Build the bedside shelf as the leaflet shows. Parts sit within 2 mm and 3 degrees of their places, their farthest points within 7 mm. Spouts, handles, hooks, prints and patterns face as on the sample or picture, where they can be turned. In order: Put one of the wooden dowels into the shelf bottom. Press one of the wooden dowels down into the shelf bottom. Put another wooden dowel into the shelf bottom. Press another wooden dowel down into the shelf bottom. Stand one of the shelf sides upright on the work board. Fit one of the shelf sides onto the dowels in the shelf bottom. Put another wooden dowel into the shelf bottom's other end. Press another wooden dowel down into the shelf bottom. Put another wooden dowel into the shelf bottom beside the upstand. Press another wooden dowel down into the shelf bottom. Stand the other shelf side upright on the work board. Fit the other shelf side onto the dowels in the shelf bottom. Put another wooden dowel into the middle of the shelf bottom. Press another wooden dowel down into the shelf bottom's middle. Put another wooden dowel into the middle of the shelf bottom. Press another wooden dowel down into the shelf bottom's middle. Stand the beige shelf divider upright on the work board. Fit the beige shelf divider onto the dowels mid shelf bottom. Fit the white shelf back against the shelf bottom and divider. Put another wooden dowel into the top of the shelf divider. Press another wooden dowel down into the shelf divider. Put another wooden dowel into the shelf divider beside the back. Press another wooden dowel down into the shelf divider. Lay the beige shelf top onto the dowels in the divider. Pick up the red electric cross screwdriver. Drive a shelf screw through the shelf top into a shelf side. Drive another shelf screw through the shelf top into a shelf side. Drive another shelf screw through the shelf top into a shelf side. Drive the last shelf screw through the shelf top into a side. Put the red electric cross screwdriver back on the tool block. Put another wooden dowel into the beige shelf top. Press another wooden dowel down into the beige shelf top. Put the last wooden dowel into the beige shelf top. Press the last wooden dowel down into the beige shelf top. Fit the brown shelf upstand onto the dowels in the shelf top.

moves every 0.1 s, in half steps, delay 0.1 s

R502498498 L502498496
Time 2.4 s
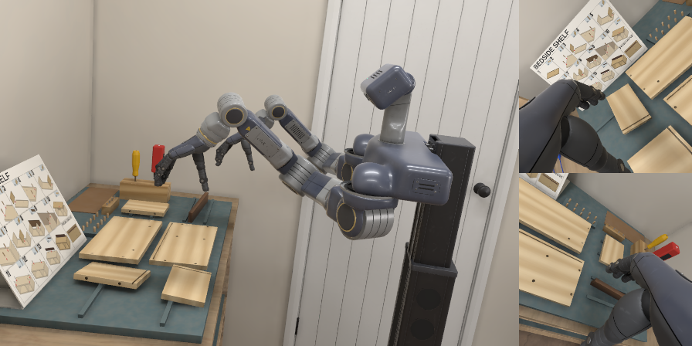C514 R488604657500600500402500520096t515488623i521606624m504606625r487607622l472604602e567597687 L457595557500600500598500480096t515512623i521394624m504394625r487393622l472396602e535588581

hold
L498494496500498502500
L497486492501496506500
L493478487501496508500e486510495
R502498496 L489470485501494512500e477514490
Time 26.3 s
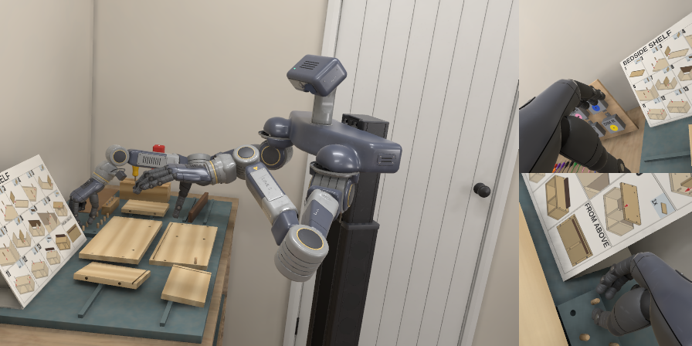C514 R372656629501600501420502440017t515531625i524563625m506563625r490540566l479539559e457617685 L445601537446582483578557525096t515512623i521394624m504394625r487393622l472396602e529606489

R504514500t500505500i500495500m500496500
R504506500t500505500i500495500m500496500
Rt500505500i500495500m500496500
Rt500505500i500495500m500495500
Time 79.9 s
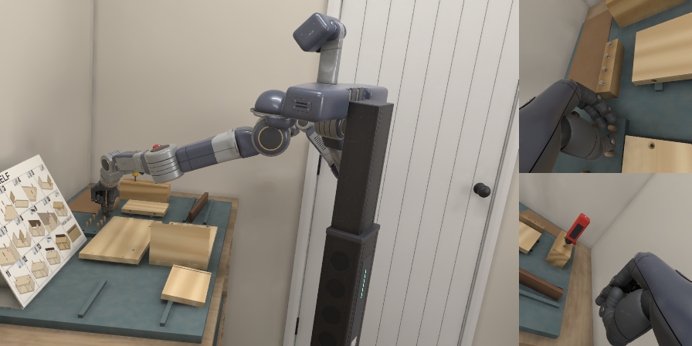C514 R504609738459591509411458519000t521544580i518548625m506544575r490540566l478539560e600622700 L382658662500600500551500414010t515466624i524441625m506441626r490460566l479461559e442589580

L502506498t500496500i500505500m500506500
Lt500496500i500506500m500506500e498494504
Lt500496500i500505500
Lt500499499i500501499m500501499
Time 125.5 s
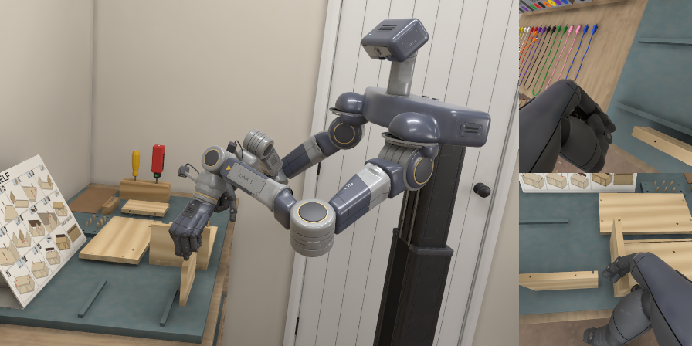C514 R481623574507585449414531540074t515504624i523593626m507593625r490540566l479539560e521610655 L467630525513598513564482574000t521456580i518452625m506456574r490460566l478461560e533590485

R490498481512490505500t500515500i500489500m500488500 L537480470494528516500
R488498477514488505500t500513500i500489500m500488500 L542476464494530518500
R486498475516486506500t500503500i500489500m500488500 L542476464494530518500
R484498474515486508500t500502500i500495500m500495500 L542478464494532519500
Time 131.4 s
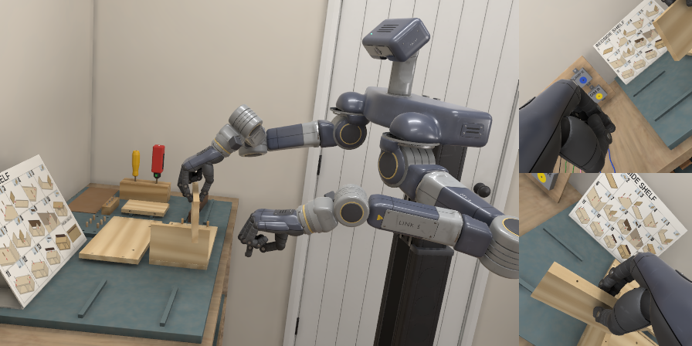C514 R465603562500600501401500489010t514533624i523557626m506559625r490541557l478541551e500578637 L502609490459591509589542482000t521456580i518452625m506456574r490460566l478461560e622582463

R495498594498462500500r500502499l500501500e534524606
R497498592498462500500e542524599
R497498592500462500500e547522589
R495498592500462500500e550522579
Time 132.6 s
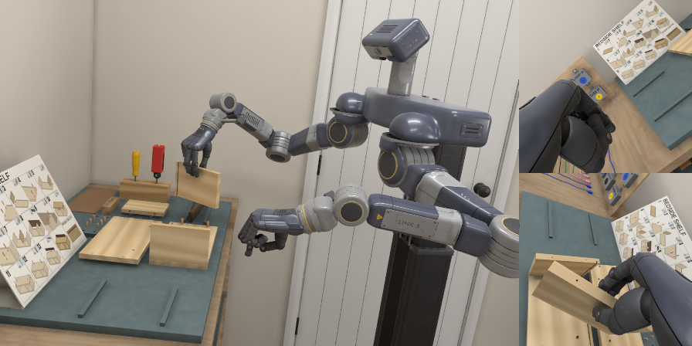C514 R460603622500600500443500418010t515533624i523557626m506558625r490543556l478542551e527590683 L502608490459591509589542482000t521456580i518452625m506456574r490460566l478461560e622582463

R495498592500460500500e507480515
R495498592502462500500e501474512
R495498592502462500500e493470507
R497500588500462500500e488468503
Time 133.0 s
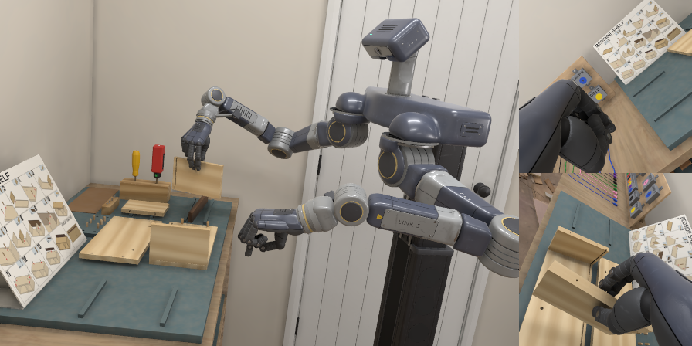C514 R458603642500600500469500405010t515533624i523558626m506558625r490543556l478542551e529587686 L502608490459591509589542482000t521456580i518452625m506456574r490460566l478461560e621582463

R495502586500464500500e484462500
R497516574502468502500
R498538556502474502500
R500564536502484500500
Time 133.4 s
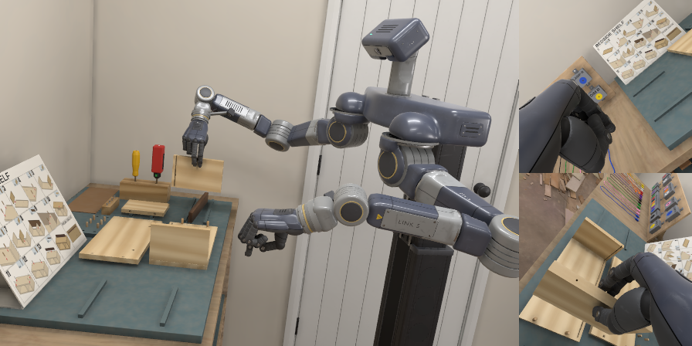C514 R457606660500600499494499400010t515533624i523558626m506558625r490543556l478542551e526580687 L502608490459591509589542482000t521456580i518452625m506456574r490460566l478461560e622582463

R500586518502492500500
R501592506
R502586500
R504566498500500500500e505522494
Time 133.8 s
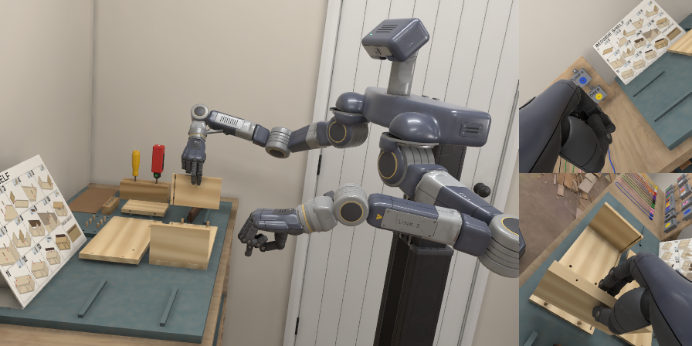C514 R456625663500600500500500400010t515533624i523558626m506558625r490543556l478542551e527586685 L502608490459591509589542482000t521456580i518452625m506456574r490460566l478461560e622582463

R504542498
R502518500
R502504500t502517495i498489496
hold
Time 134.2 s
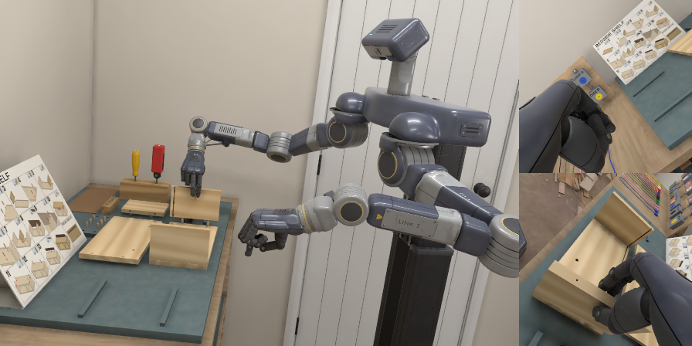C514 R457633663500600500500500400010t515533624i523558626m506558625r490543556l478542551e528590684 L502608490459591509589542482000t521456580i518452625m506456574r490460566l478461560e622582463

hold
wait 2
R502496498
R502496496
hold
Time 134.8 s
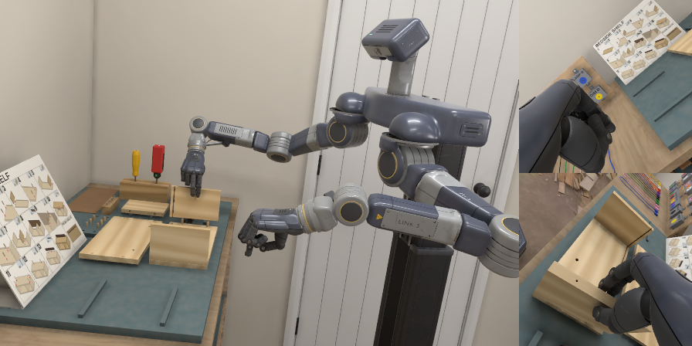C514 R457633663500600500500500400010t515533625i523557626m506558625r490543556l478542551e528590684 L502608490459591509589542482000t521456580i518452625m506456574r490460566l478461560e622582463

hold
hold
R502498500500502500500
R502500498500504500500
R502502498500506500500
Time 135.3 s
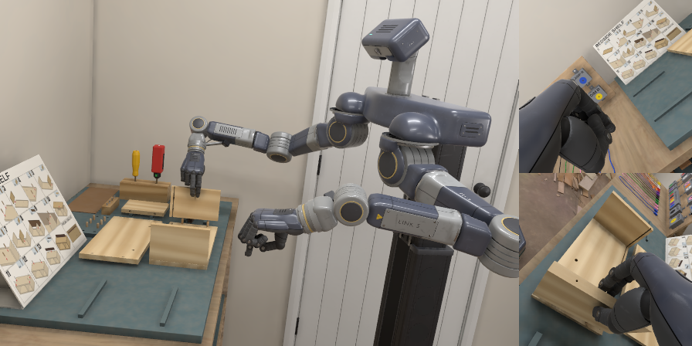C514 R456633663500600500499500400010t515533625i523557626m506558625r490543556l478542551e528590684 L502608490459591509589542482000t521456580i518452625m506456574r490460566l478461560e622582463

R504502498500506500500
R504500498
R502500498500502500500
R500502498
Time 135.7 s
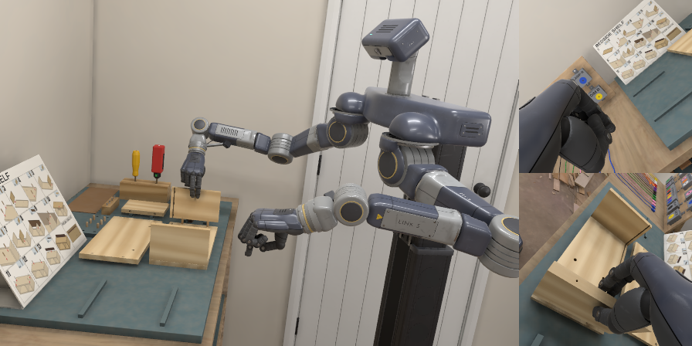C514 R457634663500600500496500400010t515533625i523557626m506558625r490543556l478542551e529591684 L502608490459591509589542482000t521456580i518452625m506456574r490460566l478461560e622582463

R500502498
R502500498
hold
R504498500
R506498501
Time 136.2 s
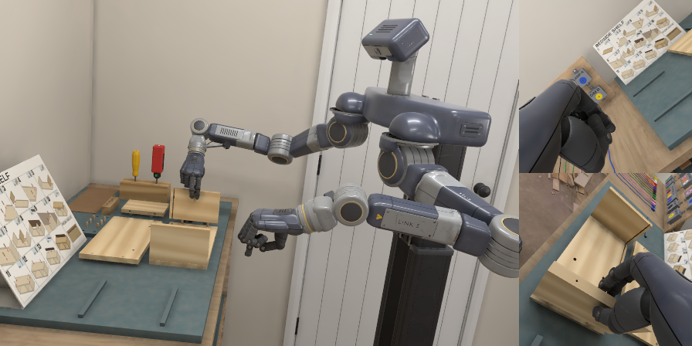C514 R456635662500600500495500400010t515533625i523557626m506558625r490543556l478542551e529592684 L502608490459591509589542482000t521456580i518452625m506456574r490460566l478461560e622582463

R504500502
hold
R500498500
hold
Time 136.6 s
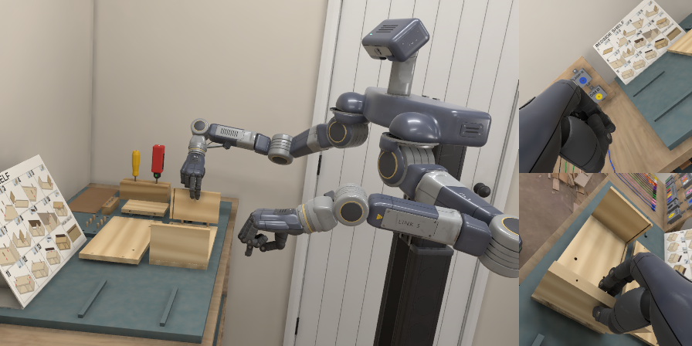C514 R457635663500600500495500400010t515533625i523558626m506558625r490543556l478542551e529592684 L502608490459591509589542482000t521456580i518452625m506456574r490460566l478461560e622582463

R502500500
R502502500
R502506498
R502508498
hold
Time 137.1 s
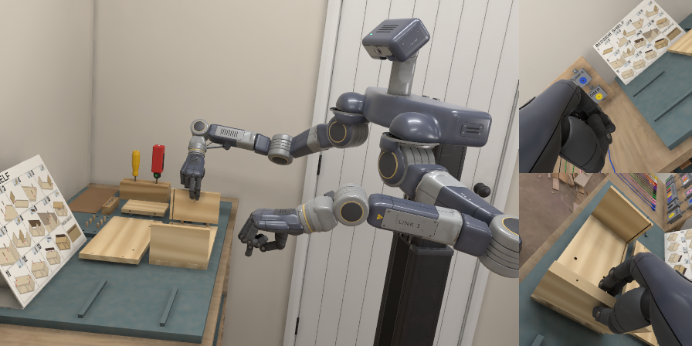C514 R456636663500600500495500400010t515533625i523557626m506558625r490543556l478542551e529592684 L502608490459591509589542482000t521456580i518452625m506456574r490460566l478461560e621582463

hold
R502502500t501513496i499491497m500495498
R502500500t500504499i500497499m500498499
Rt500499500i500501500m500501500
R504498500t500498500i499502500m500502500
R504494500t500497500i499504500m500504500
R502484500t500496500i500504500m500505500
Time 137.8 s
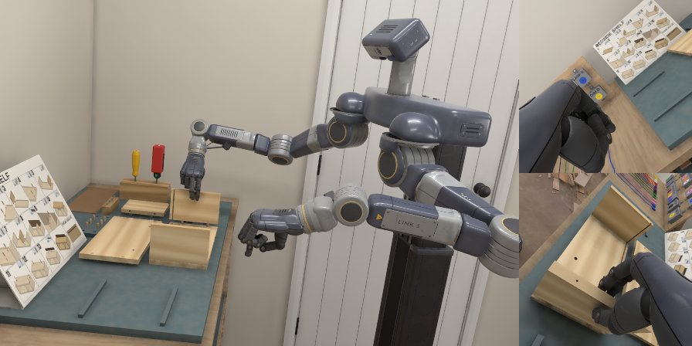C514 R457635663500600500495500400014t515530625i523559626m506560625r490543556l478542551e529592684 L502608490459591509589542482000t521456580i518452625m506456574r490460566l478461560e621582463

R502466500500498500500t500494500i500509500m500507500r500498504l501498502
R504456502t500496499m500506500r500499504l500499503
R508464517500498502500r500498507l501498506
R511478529500498502500i501501500
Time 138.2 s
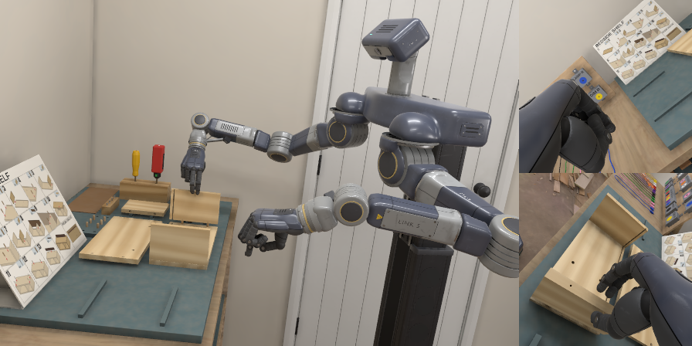C514 R457629663500600500496500400027t515525624i523568626m506567625r490542559l478540553e528590684 L502608490459591509589542482000t521456580i518452625m506456574r490460566l478461560e622582463

R511492529r500500504l500500502
R508500521r500500502l500500502
Rr500500502
Rl501499503
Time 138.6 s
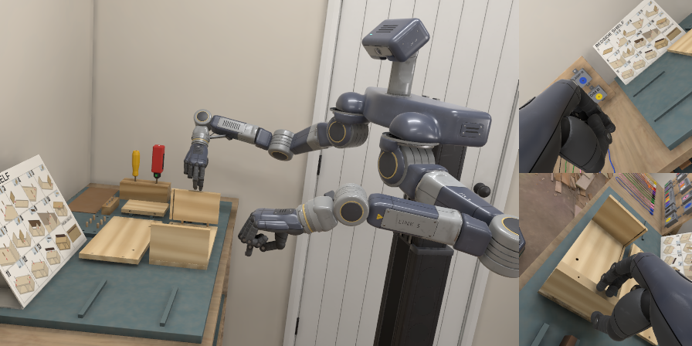C514 R458627669500600499497499400028t515525624i524568626m506568625r490541564l478540557e529588686 L502608490459591508589542482000t521456580i518452625m506456574r490460566l478461560e622582463

R502500498r500500502l500500501
Rl500500501
hold
hold
R504504500
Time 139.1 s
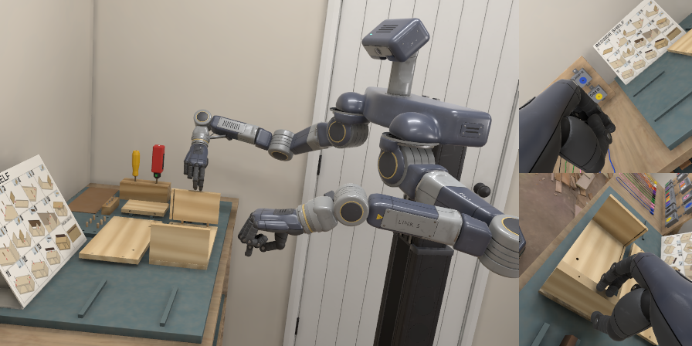C514 R458628668500600500497500400028t515525624i524568626m506568625r490541566l478539559e529588686 L502608490459591509589542482000t521456580i518452625m506456574r490460566l478461560e621582463

R504512500
R502522500
R502530500502500498500t500500501i500501500
R502538502
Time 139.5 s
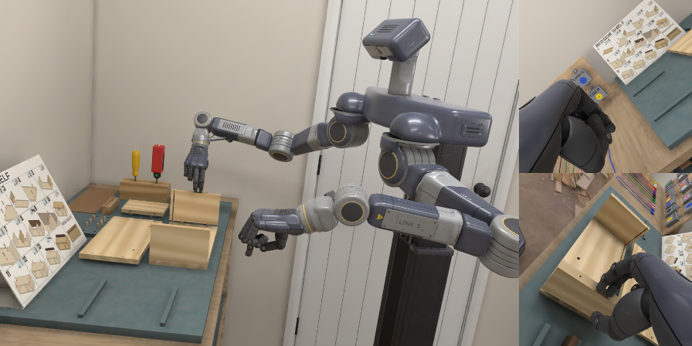C514 R459630668500600499497499400027t515525624i524567625m506568625r490541566l478539559e530589686 L502608490459591509589542482000t521456580i518452625m506456574r490460566l478461560e621582463

R502542504
R501544506i500503501
R501544506i500505501
R501542508i500506502m501503502
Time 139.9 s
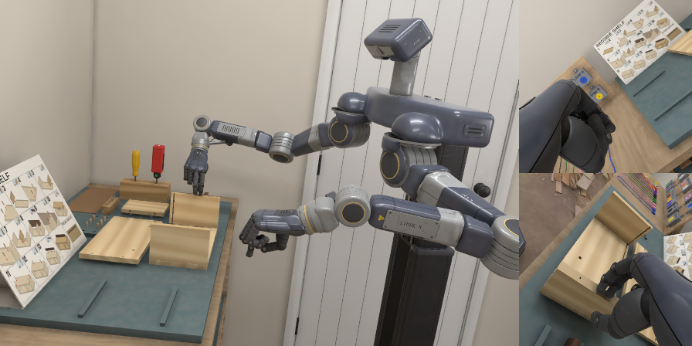C514 R459633667500600498497498400025t515525625i523565624m506566624r490541566l478539559e529590684 L503608489459591509589542482000t521456580i518452625m506456574r490460566l478461560e621582463

R501542510
R499544510i500508503m501505503
Ri500509504
Ri500510504m501506504
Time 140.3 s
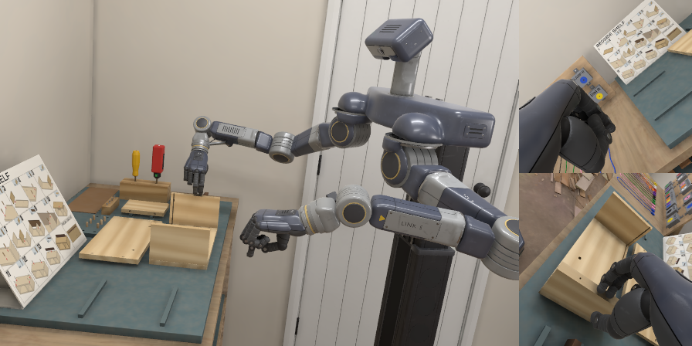C514 R459633667499600498498498400025t515525625i523564623m506565623r490541566l478539559e529591684 L503608489459591509589542482000t521456580i518452625m506456574r490460566l478461560e621582463

R499546510i500511504m501507504
hold
Ri501512504m501507504
hold
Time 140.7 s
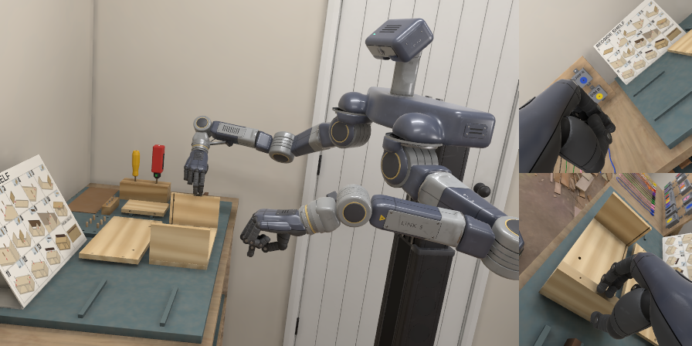C514 R459633668499600497498497400026t515525625i523565624m506567624r490541566l478539559e529590684 L503608489459591509589542482000t521456580i518452625m506456574r490460566l478461560e621582463

Ri501513503m501508503
hold
Ri501514503
Ri501514503
R502546504t500497499i500518502m500511502
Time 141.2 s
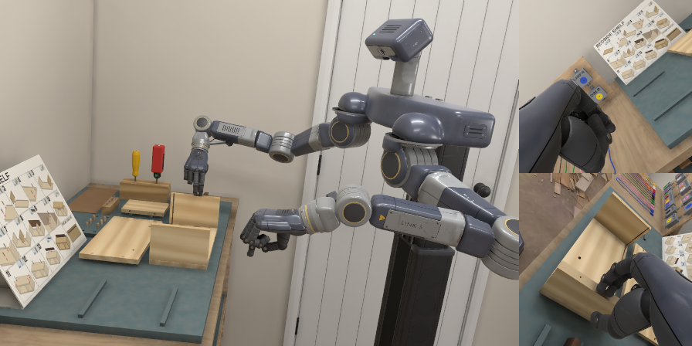C514 R459632668499600497497497400027t515525625i524566625m507568625r490541566l478539559e528590684 L503608490459591509589542482000t521456580i518452625m506456574r490460566l478461560e621582463

R500540504t500497500i501519502
R500530504m500511503
R500514500i501518501m500509502
R500492498i501518501
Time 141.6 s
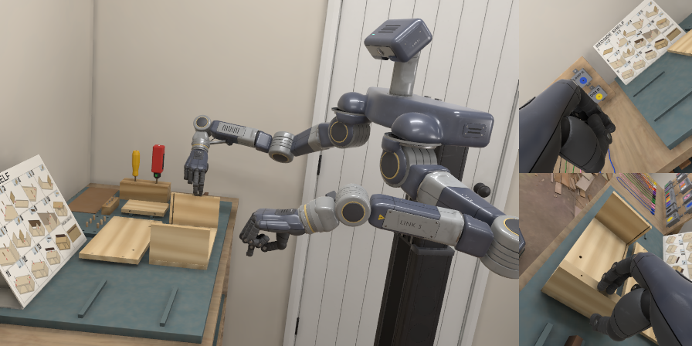C514 R459632669500600498497498400035t514522625i523571626m506573626r490541566l478539559e529590684 L502608490459591509589542482000t521456580i518452625m506456574r490460566l478461560e621582463

R500468496m500506502
R500452496i500496500m500501501
R506456499i500487499m500494499
R506472501i500486499m500492498
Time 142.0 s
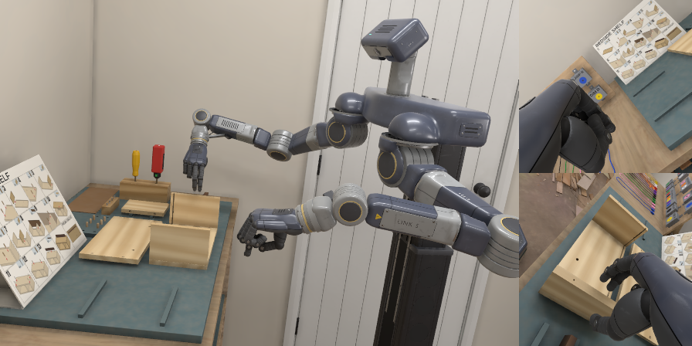C514 R458626668501600500497500400044t514522625i524583627m506579628r490541566l478539559e529589685 L502608490459591508589542482000t521456580i518452625m506456574r490460566l478461560e621582463

R504488502
hold
hold
hold
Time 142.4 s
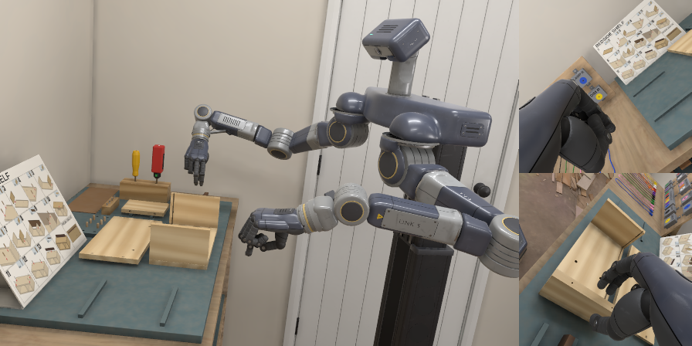C514 R458623669500600500497500400035t515522625i524572626m506572626r490541566l478539559e528587686 L502608490459591508589542482000t521456580i518452625m506456574r490460566l478461560e621582463

hold
hold
R504502500
hold
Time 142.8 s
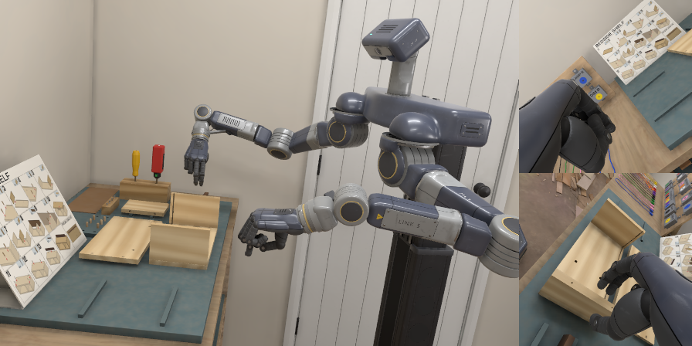C514 R459623669500600500497500400034t515522625i524572626m506572626r490541566l478539559e528587686 L502608490459591509589542482000t521456580i518452625m506456574r490460566l478461560e622582463

hold
hold
B501497501
B504490504
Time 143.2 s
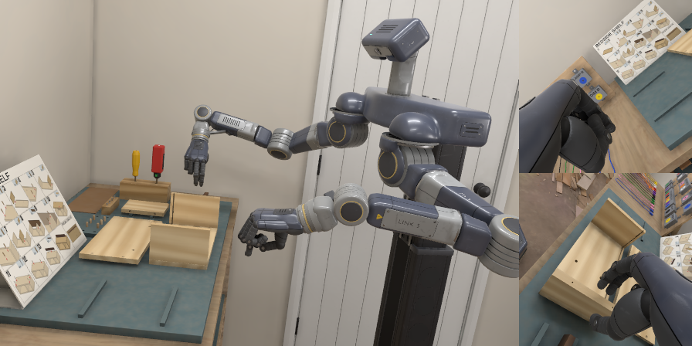C514 R458623669500600500497500400034t515522625i524572626m506572626r490541566l478539559e529587686 L502608490459591509589542482000t521456580i518452625m506456574r490460566l478461560e621582463

B509479508
B513468512
B517459515
B520452518
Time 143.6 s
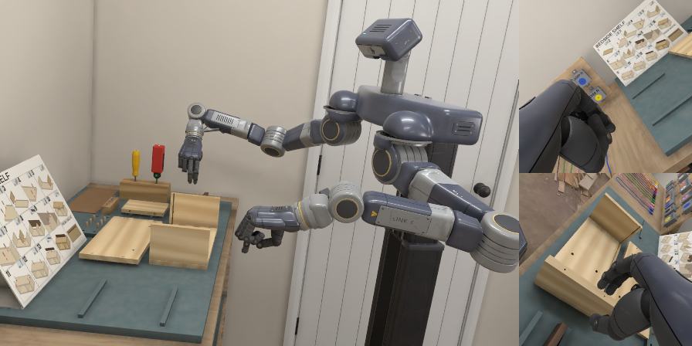C514 R451623673500600501500501400034t515522625i524572626m506572626r490541566l478539559e522587692 L499609496459591508589542484000t521456580i518452625m506456574r490460566l478461560e619582471

B523446520
B525442522
B526440523
B525441523
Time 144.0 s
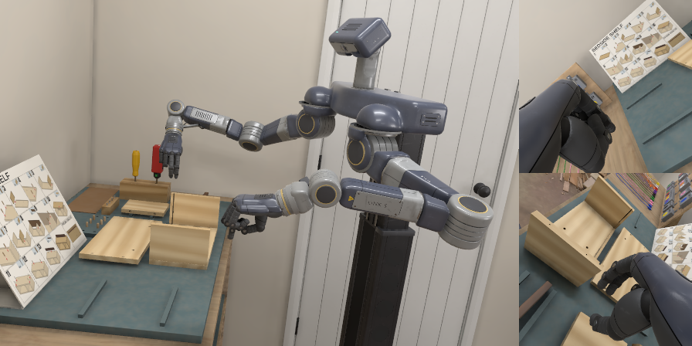C514 R431623687500600500506500400034t515522625i524572626m506572626r490541566l478539559e502587708 L491608513458591505590542490000t521456580i518452625m506456574r490460566l478461560e613582494

B524444522
B522448520
B519454517
B515462514
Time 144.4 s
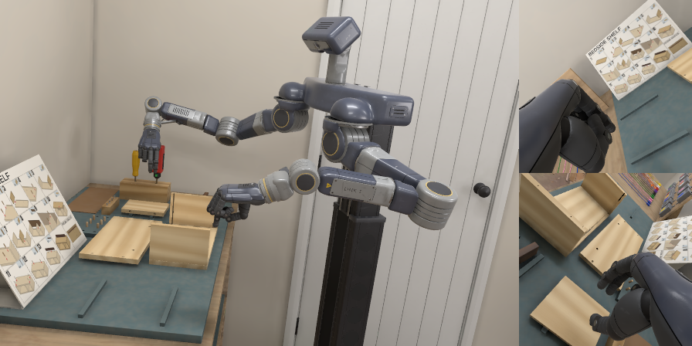C514 R411624699501600500513500401034t515522625i524572626m506572626r490541566l478539559e480587724 L481608529458591502591542496000t521456580i518452625m506456574r490460566l478461560e605582518

B512472511
B507483507
B503493502
hold
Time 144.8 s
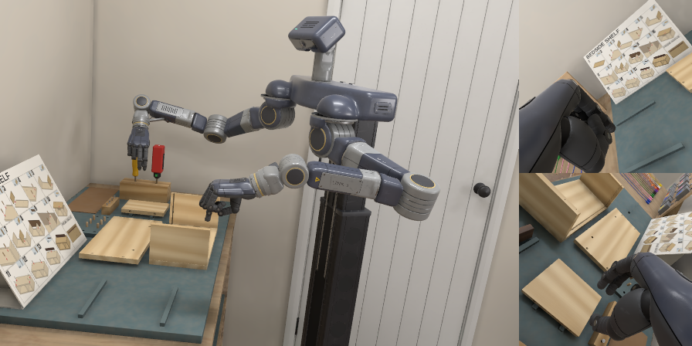C514 R401624703501600500516500401034t515522625i524572626m506572626r490541566l478539559e468588732 L477608536458591501591542498000t521456580i518452625m506456574r490460566l478461560e600582530

hold
hold
hold
hold
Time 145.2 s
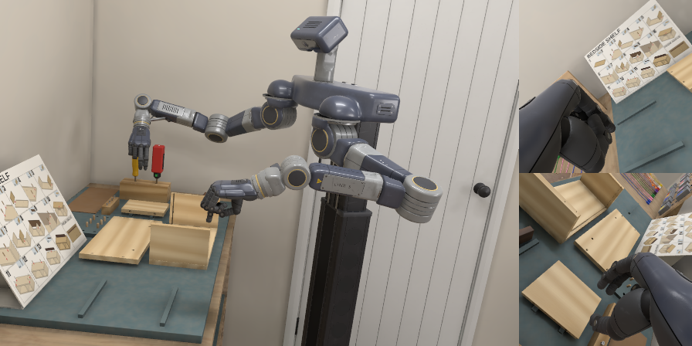C514 R402623702500600501516500401034t515522625i524572626m506572626r490541566l478539559e468587732 L478608535458591501591542498000t521456580i518452625m506456574r490460566l478461560e600582530

R499504494500504500500t500506500i500494500m500494500
R496508478500508500500
R490516457500516500500t500506500i500494500m500494500
R482524438500524502500t501506499i499496499m500497499r500499499
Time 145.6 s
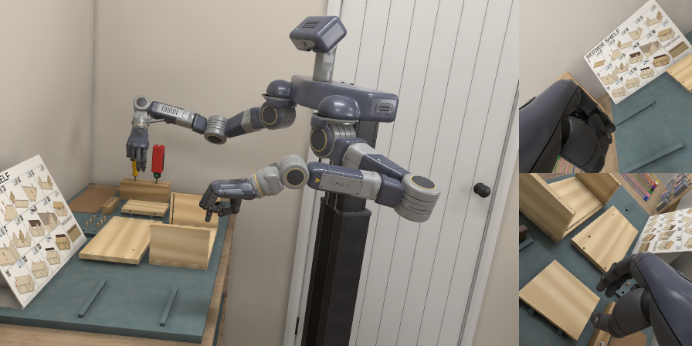C514 R401625700501600500511500401024t515527625i524567626m506566626r490541566l478539559e468589732 L477608535458591501591542498000t521456580i518452625m506456574r490460566l478461560e599582530

R476532421500530502500t501513496i499493498m500494497r500500497l501500498
R473538413500534500500t500501500i500499500m500499500r500499500l501500500
R471540409500536500500r500500501
R471540407500536502500l500500501e495526469
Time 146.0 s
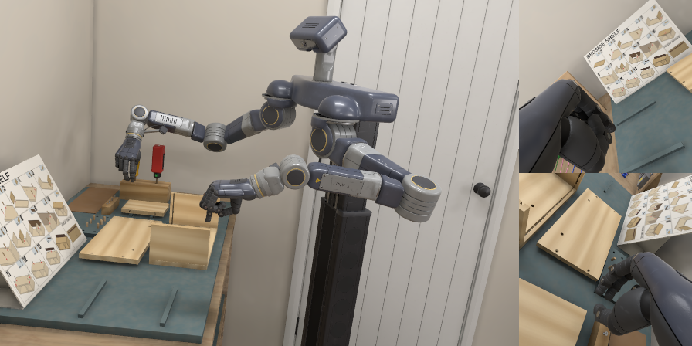C514 R395633682501600501488501401013t515534623i523562625m506563625r490540565l479539559e467595726 L477608535458591501591542498000t521456580i518452625m506456574r490460566l478461560e599582530

R471538407500536502500m500501500e493520467
R473538409498538502500e490520461
R473540407498538502500t500499500e488520455
R471542409500536502500e485514450
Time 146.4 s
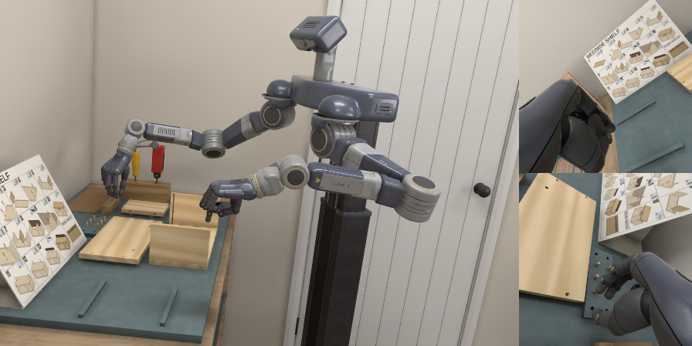C514 R389641662501600500461500408019t515530625i524564626m506564625r490540566l479539559e466600719 L477608535458591501591542498000t521456580i518452625m506456574r490460566l478461560e600582530

R471542413500534502500e481508448
R474540417500532502500
R480536436500526502500
R486532454500520502500
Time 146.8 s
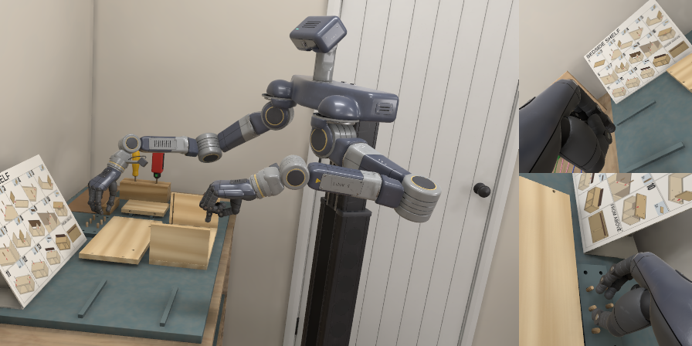C514 R382650643500600500440500420019t515529625i524564626m506564625r490540566l479539559e462602708 L477608535458591501591542498000t521456580i518452625m506456574r490460566l478461560e600582530

R492524477500512500500
R499514492
hold
R502500502500500502500
